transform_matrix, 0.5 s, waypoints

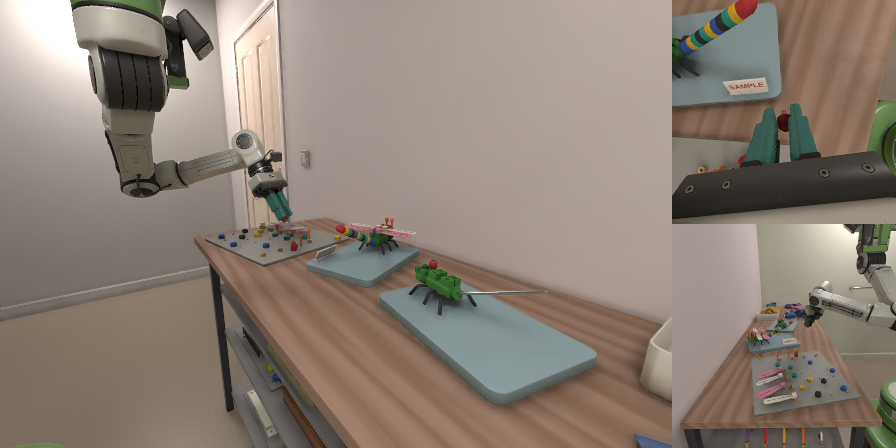R 645 26 158, 22 -50 -84, -91 -41 0, 17. Base. Camera 306 -750 325, 54 81 -23, 83 -55 -1
matrix: 0.339 -0.914 0.223 0.645 -0.764 -0.405 -0.503 0.026 0.550 0.000 -0.835 0.158; gripper: 0.017
base: 0.000 0.000 0.000

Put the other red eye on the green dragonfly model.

matrix: -0.106 -0.994 -0.029 0.684 -0.945 0.110 -0.309 -0.080 0.310 -0.005 -0.951 0.187; gripper: 0.010
